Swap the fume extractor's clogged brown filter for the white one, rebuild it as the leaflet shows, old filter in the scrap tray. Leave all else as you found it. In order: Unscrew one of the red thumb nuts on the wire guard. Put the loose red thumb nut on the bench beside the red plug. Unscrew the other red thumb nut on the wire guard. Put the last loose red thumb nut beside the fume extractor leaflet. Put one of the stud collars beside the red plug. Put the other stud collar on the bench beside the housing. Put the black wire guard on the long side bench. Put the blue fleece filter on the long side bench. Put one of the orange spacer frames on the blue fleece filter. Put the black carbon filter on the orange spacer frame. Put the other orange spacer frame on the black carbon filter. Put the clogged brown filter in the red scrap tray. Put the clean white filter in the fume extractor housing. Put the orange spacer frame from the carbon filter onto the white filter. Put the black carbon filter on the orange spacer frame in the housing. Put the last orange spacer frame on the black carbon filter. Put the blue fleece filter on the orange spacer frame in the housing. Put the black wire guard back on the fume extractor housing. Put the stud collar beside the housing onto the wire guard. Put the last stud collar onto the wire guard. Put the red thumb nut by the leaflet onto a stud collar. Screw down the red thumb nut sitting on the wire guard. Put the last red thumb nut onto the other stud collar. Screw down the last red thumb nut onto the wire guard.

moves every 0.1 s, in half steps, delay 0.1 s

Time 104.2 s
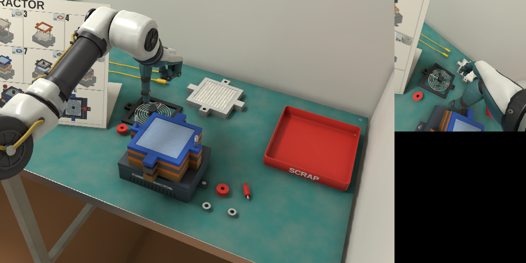C543 R489643444501600500539499592082t515498625i524596625m506595626r490540566l479539560e433610359

R534464394
R535478392
R535492392
R529498405
R521500429
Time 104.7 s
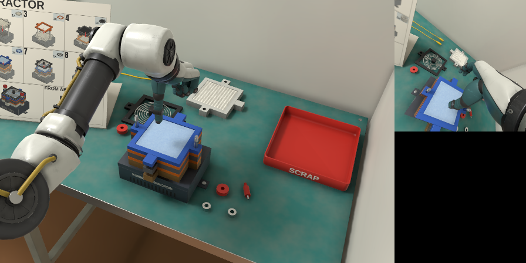C543 R498635418501600500539500592083t515498625i524596625m506595626r490540566l479539560e449600327

R510498458
R503500482
hold
R499500502
hold
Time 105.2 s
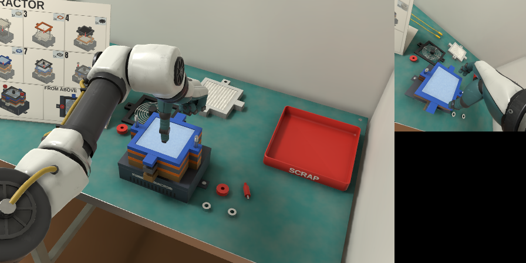C543 R501636408500600500539500592083t515498625i524596625m506595626r490540566l479539560e455589313

hold
hold
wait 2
R498498503
hold
hold
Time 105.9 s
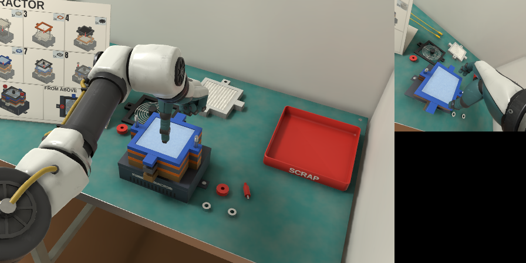C543 R501636408500600500539500592083t515498625i524596625m506595626r490540566l479539560e455589314

hold
Rt500499500i500501500
Rt500493499i499509497m500505499r499500504
Rt498481494i498521491m499516494r498505524l501499509
Rt498473488i497526487m499524490r496534546l498515537
Rt498474485i498525485m498524488r496576540l493554543
Rt499483488i499516489m499521488r499580518l488584516
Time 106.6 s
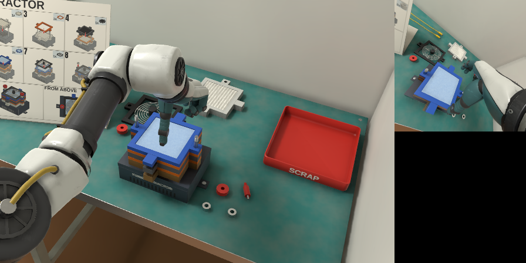C543 R501636408500600500539500592096t514481620i522614618m505610621r489545590l479537572e455590314

Rt501493493l490569493
Rt502497496r502521492l497536481
Rt501499498r500511494l501510490
R497500500t501504504i500494505m500494505r500499503l504498502
R499510502m500494505r500497503
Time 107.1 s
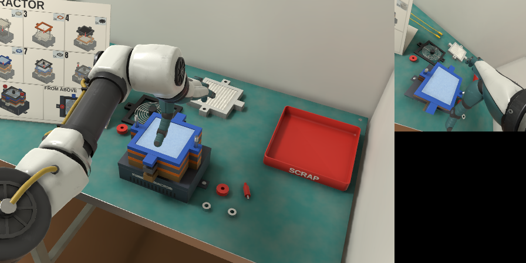C543 R501636408500600500539500592096t514464607i521630607m504630609r488626608l469622587e455590314

R499524502i500494505m500494505r500494504
R499540502t500505503i500495504m500494504r500496503
R500550500i500496503
R498550499
R498540499t500503502
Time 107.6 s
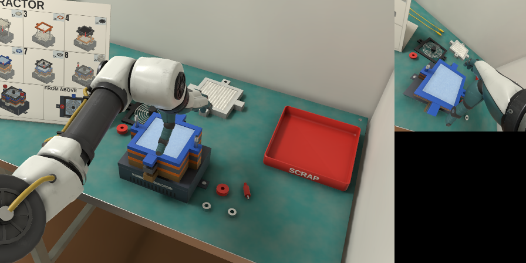C543 R501644408500600500539500592096t515471613i521622614m504621616r488622612l472616593e451595317

R497530500i500497501m500499500
R497520500t500498499i500499500m499500500
R499510502t500501500i500498501m500499500
R499504502t501510505i500495503m500497502r500494504l500496504
Rt500503502i500495504m500493505r500491506l500495505
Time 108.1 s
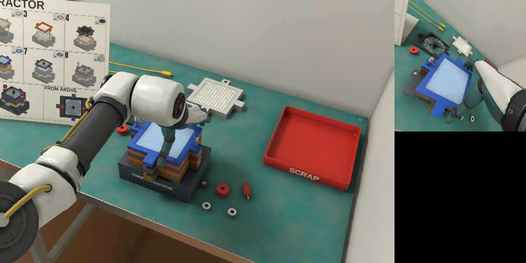C543 R501652408500600500539500592096t515472614i521619615m504620616r488621613l472616593e448600319

R497500500t500510506i500491506m500490507r500489507
Rt500509504i500499500m500499500r500498501
Rt501519506i499493502m500498499r500499500
R497500498t502532507i499487503m500495499r500501499
Ri499485505m500492501r500494502
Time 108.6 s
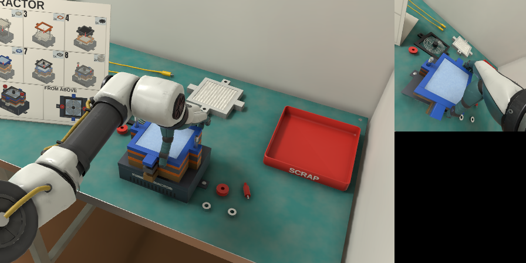C543 R501652408500600500539500592096t515482620i521615618m504615620r488615617l472611598e447600319

Rt500529505i500481506m500489503r500492503l500498501
R497486500t500530504i500480506m500487503r500491503l500497502
R497468500t499530504m500488503
R498442499
R497424500
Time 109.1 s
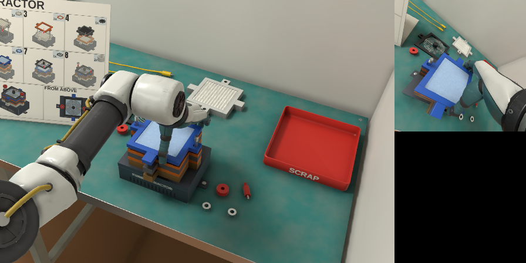C543 R501650408500600500539500592096t515484620i521614619m504613620r487613618l472608599e448599319

R490422500
R479432502
R448448507
R416462514
R390478517
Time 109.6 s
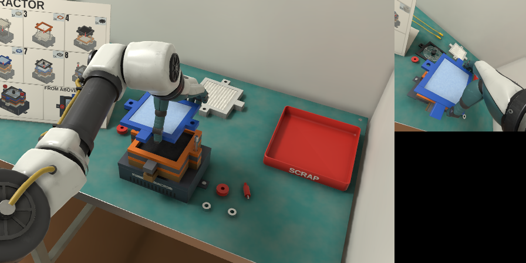C543 R497634409500600500539500592096t515483620i521613619m504613620r487613618l472608600e455589313

R381488518
R380504520t498531504r501494502
R383520519
R388538519t497530504
R396552519
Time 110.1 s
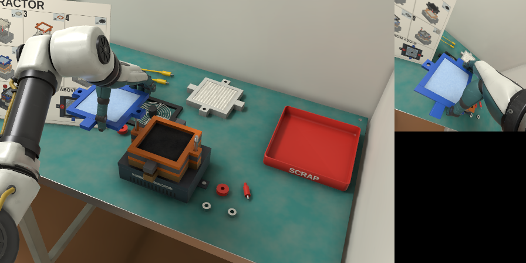C543 R469633413500600500540500592096t516484620i521614619m504613620r487613618l472608600e439606316

R410572516
R429590513t496528504i500480506m501488503r501492503
R457604506
R482608502
R496590499
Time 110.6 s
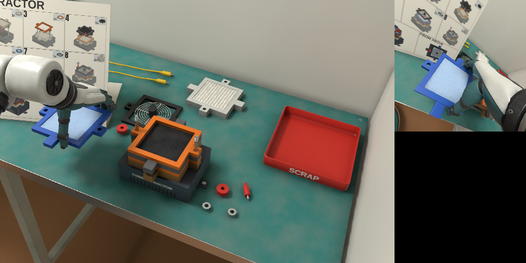C543 R450652416500600500539500592096t515484621i521614619m504614621r488614618l472608600e405623325

R499562502
R498530503
R499512502t497527504r500490503
R497500500
hold
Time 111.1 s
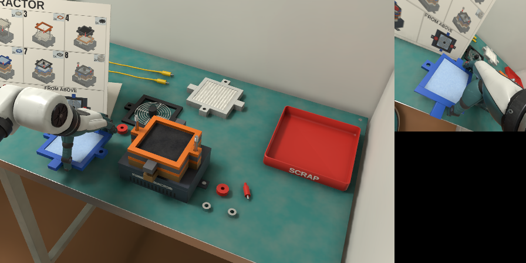C543 R449667416500600500539500592096t515484621i521614619m504614621r488614618l472608600e401624325

hold
hold
R500508503
R500518503502500501500
R500532503
R500536503
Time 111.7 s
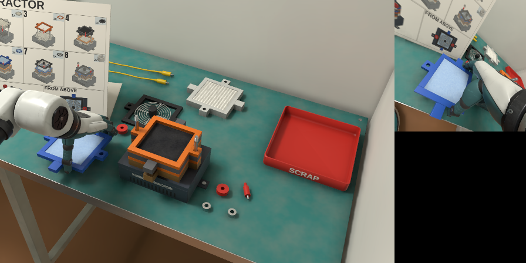C543 R449669416500600500539500592096t515483620i521613619m504613621r488613618l472608600e401624325

R499532502
R499522502500500500500t498520504i500485505m500491502r501493502
R497514500t499507502i500495502m500497501r500498501
Rt500499499i500501499m500501499r500501499l500501499
R498504499t500497498i500504498m500504498r500504498l500503498
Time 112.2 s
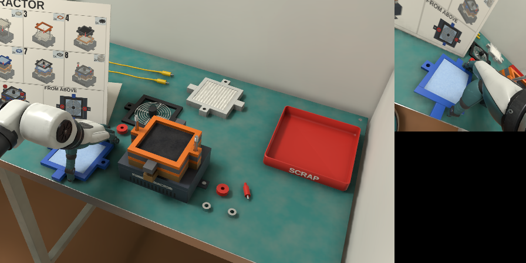C543 R450676416500600501539499592096t515482620i521613619m504613621r488613618l472608600e400624326

Rt500496497i500505496m500506496r500505496l500505496
R499502502t505491494i500508494m500507495r500507495l500509493
Rt503491494i500505496m500507495r500505496
Rt498492494i500501500m500502499r500503498
R497488500t497498499l500501499
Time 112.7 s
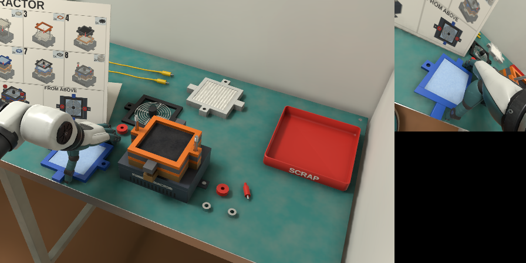C543 R450677416499600501539500592096t518475615i521621613m504621616r488621613l472617593e400624326

R497474500
R500452500
R500426500
R509406504
R527402507
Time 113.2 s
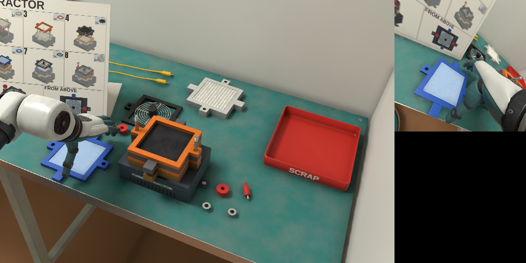C543 R450668416499600501539500592096t515473614i521620615m504621616r488621612l472618592e401624325

R552410513
R576424517
R590438518
R597446515498500499500
R598456504
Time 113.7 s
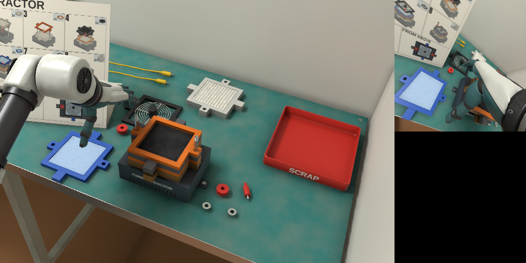C543 R464648419499600501539500592096t515473614i521620615m504621616r488621612l472618592e422618326

R601466489
R603482470
R599496458
R588506452
R576510456
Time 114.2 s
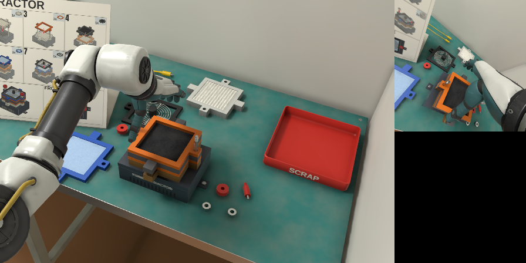C543 R489642415500600500539500592096t515473614i521620615m504621616r488621612l472618592e444603321

R552522468
R527540483
R506548495
R499540502
R499524502
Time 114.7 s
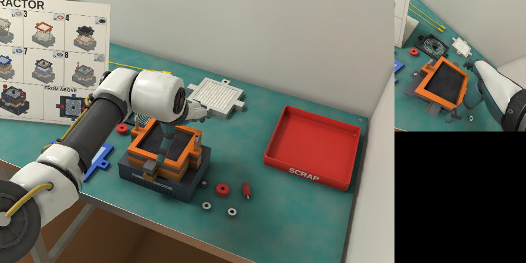C543 R501650408499600500539500592096t515473614i521620615m504621616r488621612l472618592e448599318

R500512500
R498504499t500508505i500489507m500488508r500488508l500489509
R497502500t500509506i500498501m500499500r500494504l500495505
Rt500511505i500495502m500498500r500494504l500495504
Rt501517505i499492502m500498499r500496501
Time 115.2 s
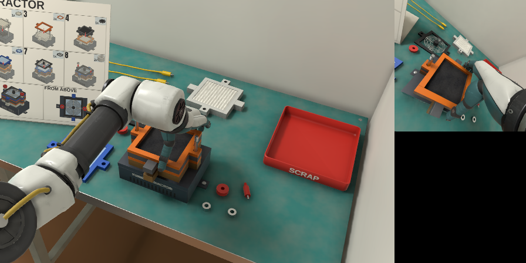C543 R501654408500600500539500592096t515478618i521615619m504615621r488615617l471611598e446601320

Rt501524505i499488504m500494501
Rr500495502
Rt499521505i500486505m500494502l500499501
R497496500l500498501
R497480500r501494502
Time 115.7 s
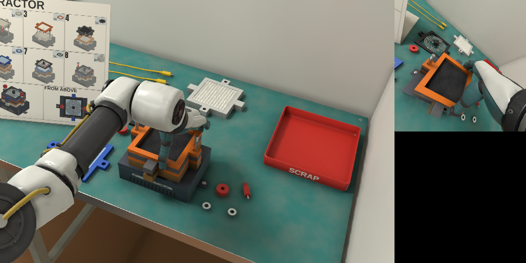C543 R501654408500600500539500592096t516484620i521615618m504615618r487615617l472611598e446601320

R497462500l500499501
R497436500t500522505
R497422500
R493418500
R482426502
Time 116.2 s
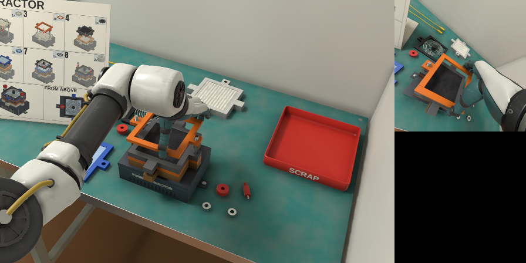C543 R501644408500600500539500592096t515484620i521614619m504614619r488614617l472609599e451595317

R451442507
R419460513
R392472516
R381482518
R380498520t498522504r500495502
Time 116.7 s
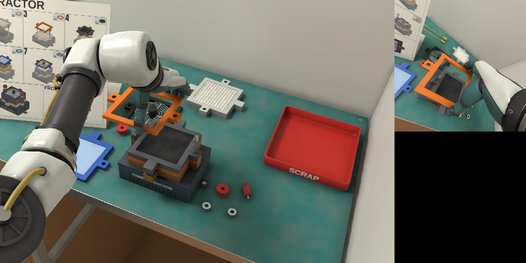C543 R487631410500600500539500592096t515484620i521614619m504614619r488614617l472609599e453590311

R383514519
R388532519
R394548518
R408570515
R427588512
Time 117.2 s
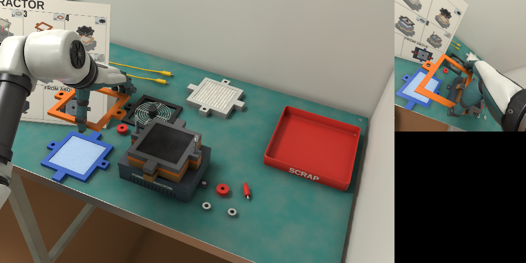C543 R459637414500600500539500592096t514484620i521614619m504614619r487614618l472609599e425616321

R455606507
R483606503500498500500
R497588500
R498562499
R497530500
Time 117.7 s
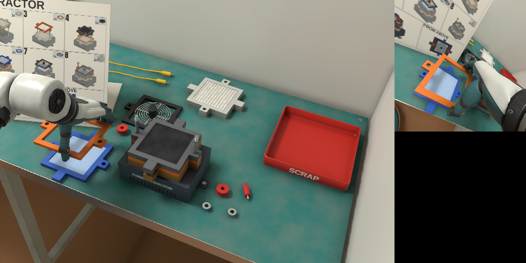C543 R449661416500600500538500592096t514484620i521614619m504614619r487614618l472609599e403623324

hold
R498500503
hold
hold
hold
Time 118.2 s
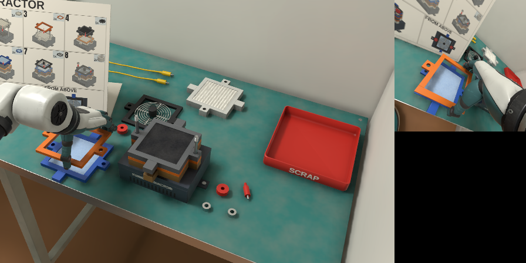C543 R449665416500600500539500592096t514484620i521614619m504614619r487614618l472609599e402624324

hold
R500506500
R500516500502500501500
R499530502502500504500t500522505m500496501r500494502
R499538502
R499534502
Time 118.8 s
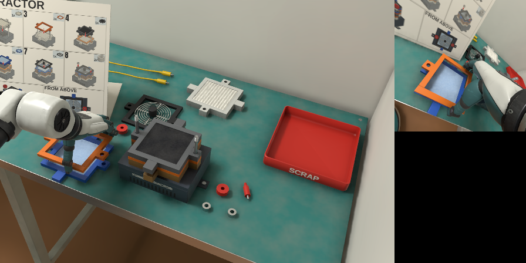C543 R449670416498600501539500592096t514484620i521614619m504614619r487614618l472609599e402624324

R499524502t498517504i500490504m500497501r500496502
R499512502t500505501i500497501m500499500r500499501
R499504502t500499499i500501499m500501499r500501499l500501499
Rt500497498i500503497m500503497r500503497l500503497
Rt502495498i500504497m500504497r500504497l500505496
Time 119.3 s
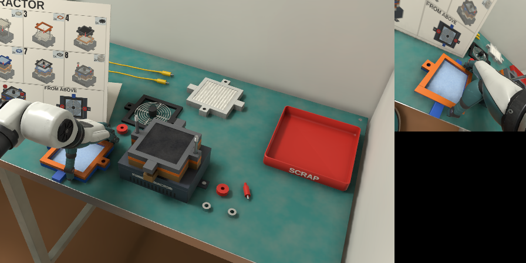C543 R450675416498600501539500592096t515482619i521615618m504615619r487615617l472609599e401624325

Rt500496499l500504497
Rt500495498i500502500m500501500r500504497l499508493
Rt499496497m500501500l500507493
R499488502t498497497l500505496
R499472502t500498498i500500499m500502500l500503497
